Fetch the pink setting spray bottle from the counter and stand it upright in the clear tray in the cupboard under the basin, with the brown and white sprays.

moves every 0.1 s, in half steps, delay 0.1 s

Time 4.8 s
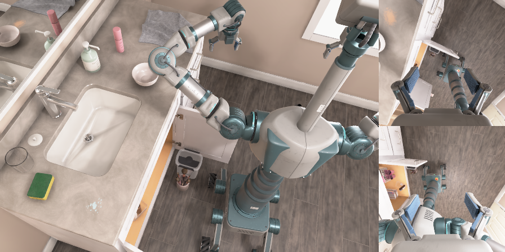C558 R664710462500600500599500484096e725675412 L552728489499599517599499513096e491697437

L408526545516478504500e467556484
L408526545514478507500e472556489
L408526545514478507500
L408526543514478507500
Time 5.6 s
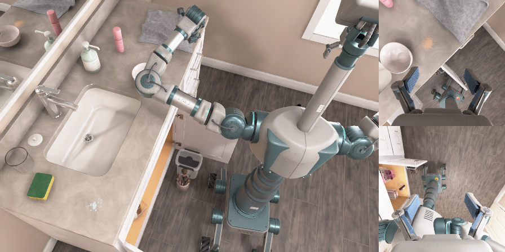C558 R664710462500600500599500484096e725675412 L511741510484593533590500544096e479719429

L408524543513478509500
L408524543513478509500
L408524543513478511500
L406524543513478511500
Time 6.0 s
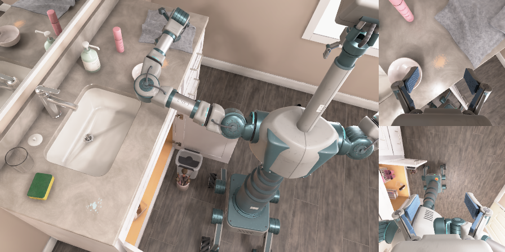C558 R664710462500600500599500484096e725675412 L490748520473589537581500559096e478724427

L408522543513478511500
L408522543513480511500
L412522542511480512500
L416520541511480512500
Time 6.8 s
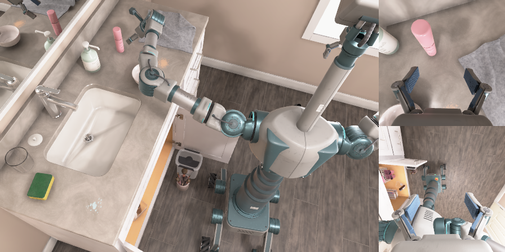C558 R664710462500600500599500484096e725675412 L453759537451579537561500579096e481723435

L480498509e508504516
Le504506507
L501494498501500502500
hold
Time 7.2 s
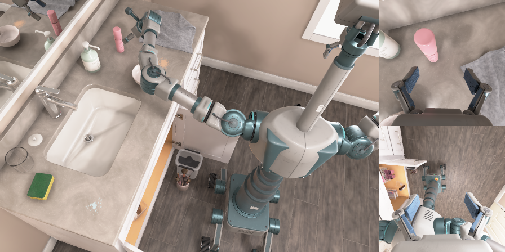C558 R664710462500600500599500484096e725675412 L449760539448577537558500581096e483724438

L499496498
L481504491500498500500
L461512483500494500500
L444518490500494500500
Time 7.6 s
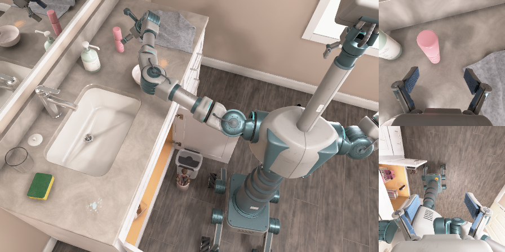C558 R664710462500600500599500484096e725675412 L446761538447577536557501582096e483724438

L439524504500496500490
L445524512501498502500
L457518516502498501481
L471512514
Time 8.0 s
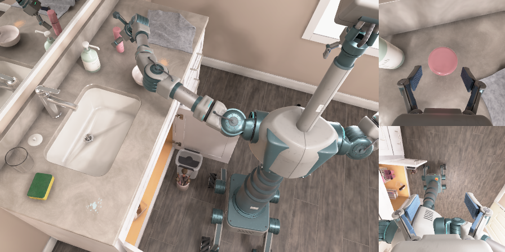C558 R664710462500600500599500484096e725675412 L433767540446577534554500584084e485725443

L480508509501500502500
L491502504
L500496500
hold
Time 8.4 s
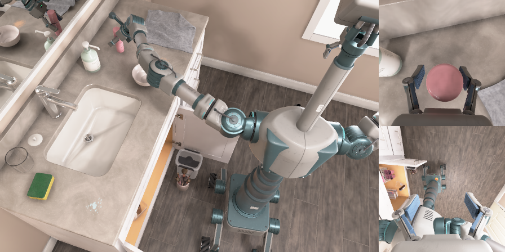C558 R664710462500600500599500484096e725675412 L429770543446577535554500584076e489726448

L503494495500500500460
L503496497500500500460
L503496497500500500460
L503496497500500500460
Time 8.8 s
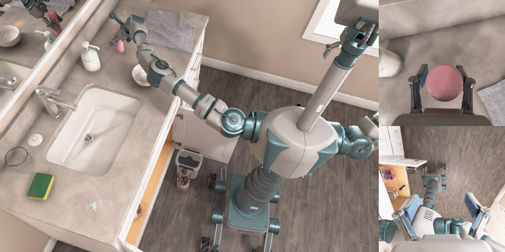C558 R664710462500600500599500484096e725675412 L429769543446577535554500584053e489726449

L503494495500500500460
L503496495500500500490
L501496496500500500490
L501496498500500500490
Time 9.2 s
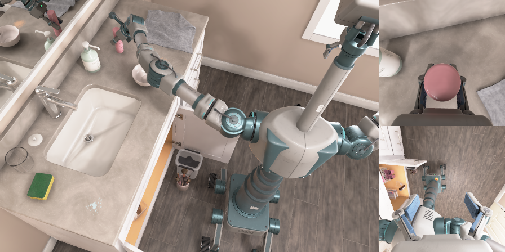C558 R664710462500600500599500484096e725675412 L429769543446577535554500584036e489726449

hold
hold
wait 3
L503494495
L505492495
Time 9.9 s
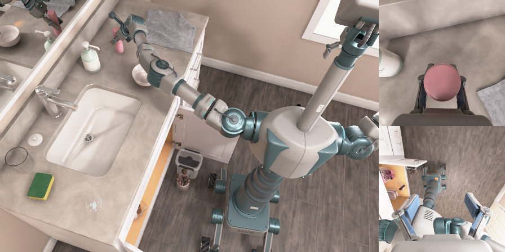C558 R664710462500600500599500484096e725675412 L429769543446577534554500584036e489727449

L507492494
hold
hold
L503492497
L509478496
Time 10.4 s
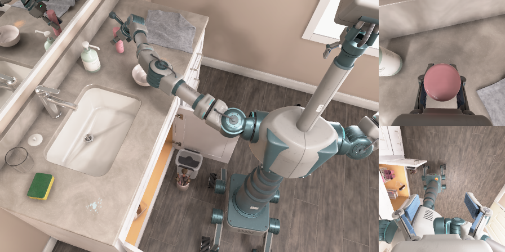C558 R664710462500600500599500484096e725675412 L429769542446577534554500584036e488726448

L516464492
L533456483
L554456476
L572460469
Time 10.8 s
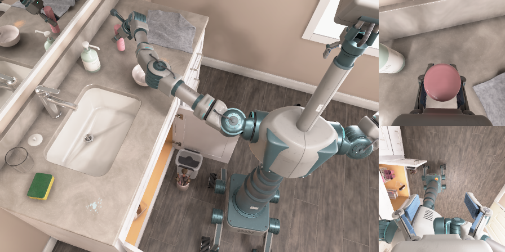C558 R664710462500600500599500484096e725675412 L433763541446577534554500584036e486724445

L588468464
L594474463500500500500
L595480461
L597484460499498498500
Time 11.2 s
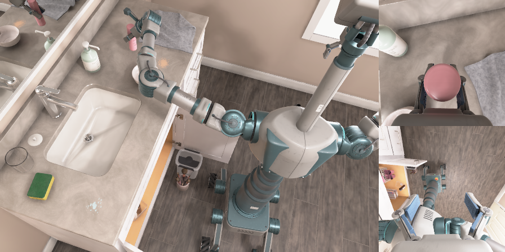C558 R664710462500600500599500484096e725675412 L451757534445576535555500584036e481725434

L597488460e495500487
L597490460e498494492
L597492460
L597494460
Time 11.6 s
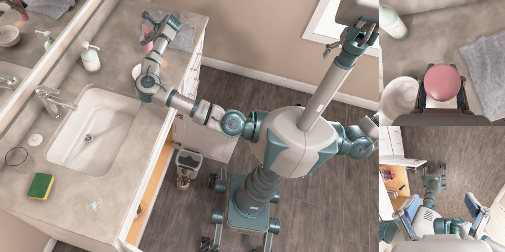C558 R664710462500600500599500484096e725675412 L471754526445576535554500584036e479726430

L598496462499500498500
L597496460
L597496460
L593498461e515476525
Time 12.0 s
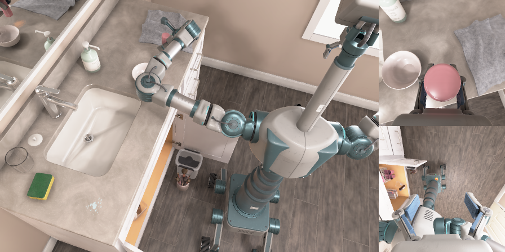C558 R664710462500600500599500484096e725675412 L492754517446576535554500584036e479725431

L588500464e518472528
L579500469e518474528
L567498472
L554498476
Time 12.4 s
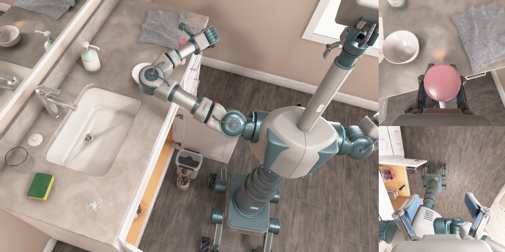C558 R664710462500600500599500484096e725675412 L511754510445576535554500584036e482720436

L545500482
L526498489
hold
hold
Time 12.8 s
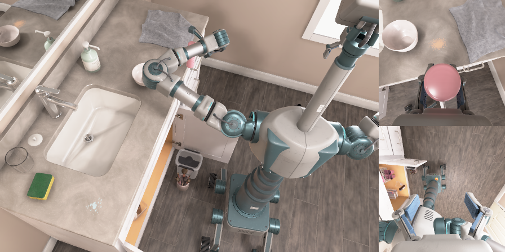C558 R664710462500600500599500484096e725675412 L520755506445576535554500584036e485718440

hold
hold
hold
B500499504
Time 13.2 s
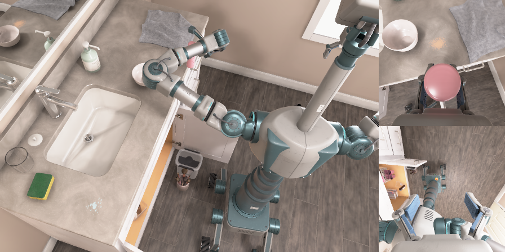C558 R664710462500600500599500484096e725675412 L520755506446577534554500584036e485718439

B500497512
B499495522
B499492531
B499490539
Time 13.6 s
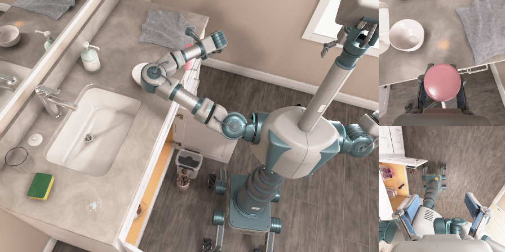C558 R661710464500600500599500489096e725675416 L515755501444577532550500587036e484718434

B499488547
B498487554
L503496497 B498485561
B498484566
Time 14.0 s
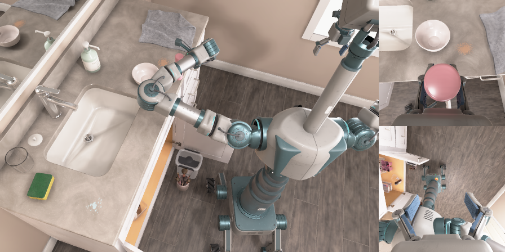C558 R654710469500600500600500504096e724675429 L504755483440577523536500593036e482718415

B499483571
B499482575
B498481578
B498480580
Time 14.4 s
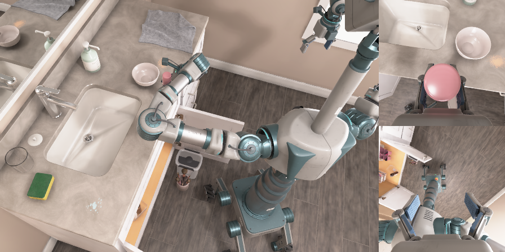C558 R640710474500600500597500526096e718675450 L491755455436577509515500599036e485718384

B498480580
B498480580
B499481579
B499481576
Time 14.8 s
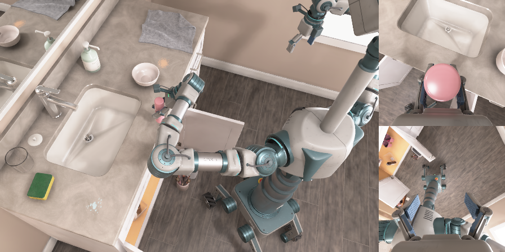C558 R626710476500600500587500549096e706675472 L485755420436577493490500599036e497718351

B498482573
B498483569
B499485563
B499486557
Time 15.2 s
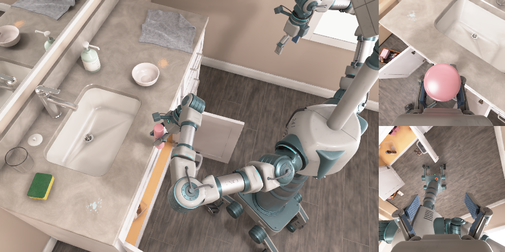C558 R612710474500600500574500567096e691675489 L487755390439577480469500595036e515718323

B499488550
B499490542
B499492534
B499494525
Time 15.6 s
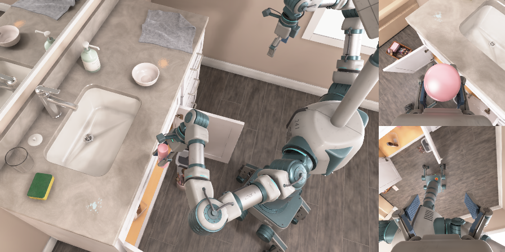C558 R603710472500600500564500577096e678675498 L492755370443577471455500589036e530718307

B499496516
B500498508
hold
hold
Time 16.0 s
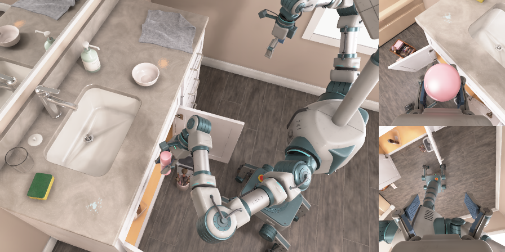C558 R601710471500600500561500580096e673675501 L494755364444577468451500587036e536718302

hold
hold
hold
hold
L508514506
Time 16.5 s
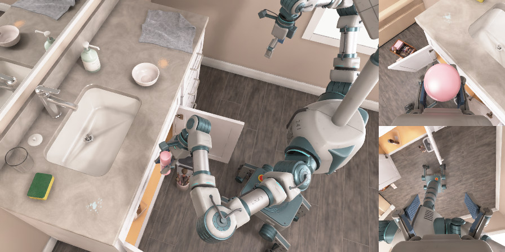C558 R601710471500600500561500580096e673675501 L494755364444577468451500587036e536718302

R505498503 L512536515
L516556521
R505498505 L519568526
R507498504 L522578529
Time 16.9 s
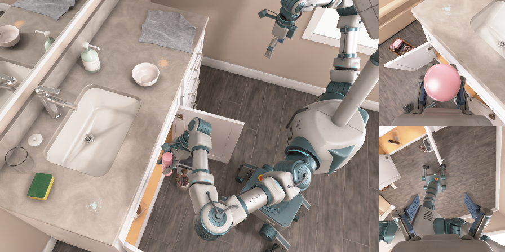C558 R601710471500600500561500580096e674675501 L496765368444576468451501587036e534719305

R508498506 L525586533e476510542
R508498506 L523590533e474512550
R510498508 L522590536502500499500e473518555
R510498508 L524590535502498499500
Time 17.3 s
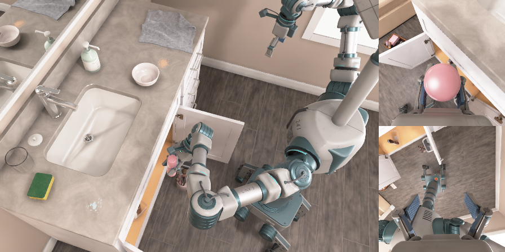C558 R602710472500600500561500580096e675675502 L500785375444576468451501587036e529722314

R508498508 L524590535
R508498508 L522590536502498499500
R510500508 L520590536502496499500
R510498508 L520588538502494499500
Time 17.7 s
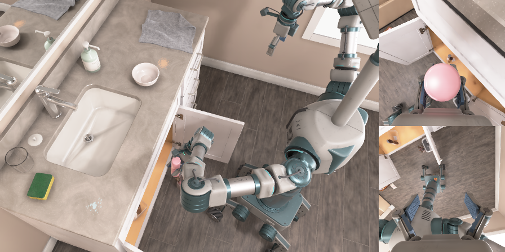C558 R603711474500600500561500580096e676677503 L504807383445576466448500586036e523729328

R510498508 L521588540502492499500e489550577
R508498508 L519588541500492500500e494550580
R508498506 L517588541500492500500
R508498506 L517586541502490499500
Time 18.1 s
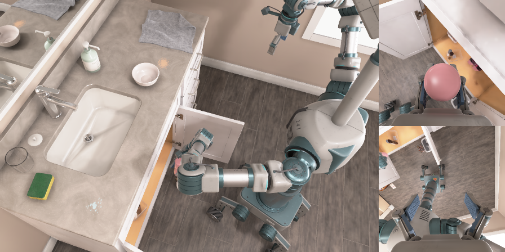C558 R604711476500600500561501580096e677677503 L508827392447576463443501582036e520740345

R510498506 L516584543502486499500
R510498506 L514582544502484499500
R507498504 L513576542502484501500
R505498503 L508564539502484501500
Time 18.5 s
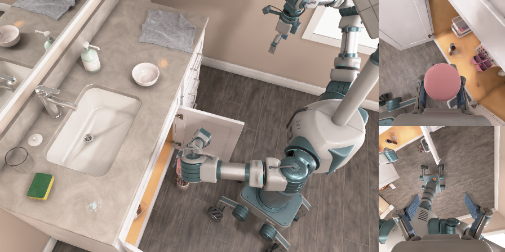C558 R606711478500600500561500580096e679678504 L511847402452576457434501575036e523754361

R505498503 L507554535502484499500
L506542531502484499500
L502530524500488500500
L501516512500494500500
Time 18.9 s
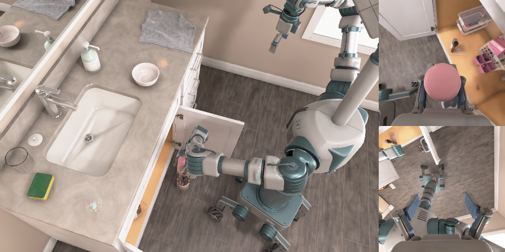C558 R606711478500600500561500580096e679679505 L512859409458576451425501566036e529766373

hold
L500496500502500501500
L499494498
hold
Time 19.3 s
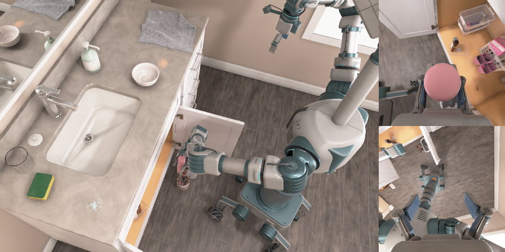C558 R606711478500600500561500580096e679679505 L512861411458577451424500565036e531768375

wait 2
R503496497 L499496498
R503494495 L499498496
L498498494
hold
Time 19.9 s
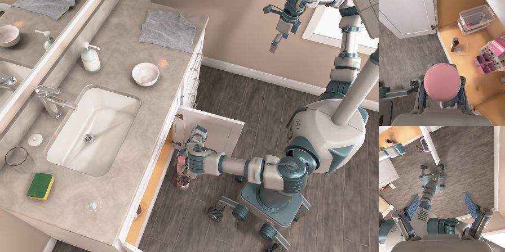C558 R606711478500600500561501580096e679679505 L512861410458577451424500565036e531768375

hold
hold
R501500498 L502498499
R501508498e484526517 L502506499e502510506
R500518500e472550528 L501516498e499522504
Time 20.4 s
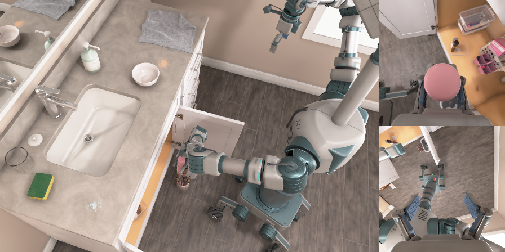C558 R606711478500600500561500580096e679679505 L512861410458577451424500565036e531768375

R499526502e470560528 L501526498e496534501
R500532500e470566527 L502534499499500498500e494542502
R501540498499500498500e468572527 L501540498e495548503
R501548498e468574527 L501546498e497552505
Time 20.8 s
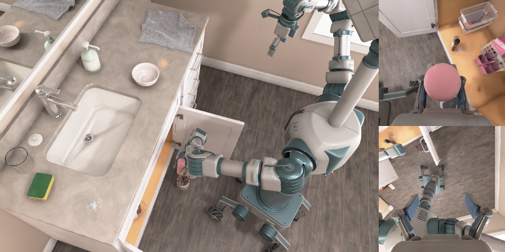C558 R606717478499600500561501580096e674691511 L512868410459577451424501565036e530774375

R499546498e471570524 L501544498e497550505
R499540498e474562519 L504538499e495546503
R501536498e477558516 L502534499500500500500e493544504
R501536498e477558516 L501536498e493546504
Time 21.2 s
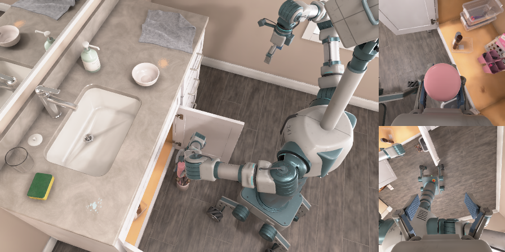C558 R606727479500600499561501580096e669706516 L513878410459577451424501565036e529785375

R499536498e475556515 L501536498e492544502
R499538498e477554514 L501538498e492544502
R501536498e483550513 L501536498e490544503
R501534498e486546510 L501534498e490544503
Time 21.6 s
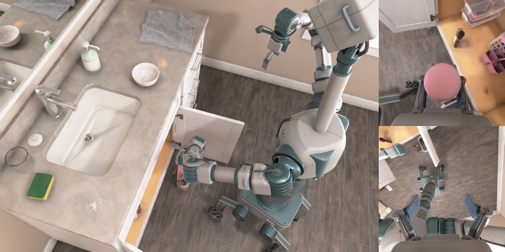C558 R605736479500600499561501580096e664718519 L513887409459577451424501565036e526794374

R501534498e488542509 L502534499e490544503
R501534498499500498500e488542509 L502534499e490544503
R502538499e488544509 L501536498e490548503
R501538498e490544509 L499536498e490548503
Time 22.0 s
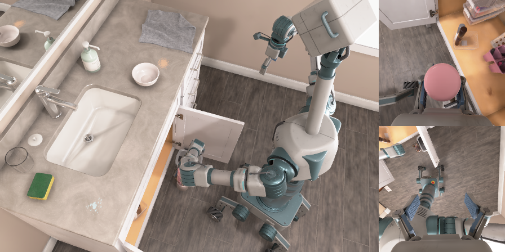C558 R605745479501600499561500579096e662727521 L513896409459577451424501565036e524803374

R501536498e488542509 L499534498e488546503
R501536498e488544509 L501536498e490548503
R501536498e488544509 L502536499e490548503
R501536498e488542509 L502536499e490548503
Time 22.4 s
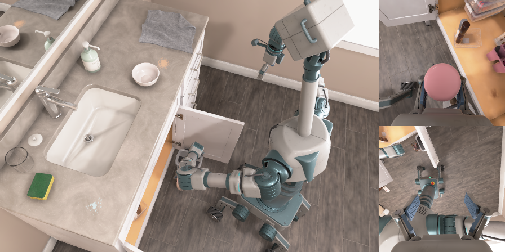C558 R605754479501600499561500580096e661736523 L513905409459577450424501565036e521813374

R501536498e488542511 L502536499e490548503
R501534498e488542509 L499532498e488546503
R501534498e488544509 L499534498e488548503
R501536498e488544511 L500538500e488550503
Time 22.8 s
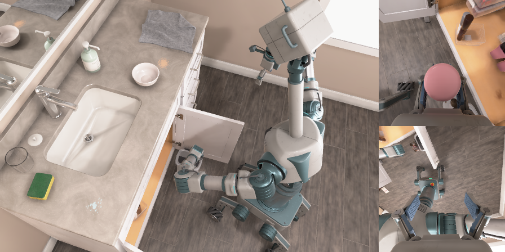C558 R605762479501600499561500579096e659745525 L513913409459577451424501565036e518823373

R501538498e488546511 L500538500e490552503
R503534497e487544512 L500532500e490548501
R503532497e488542509 L500530500e490546501
R503532497501500502500e488540509 L500530500e490546501
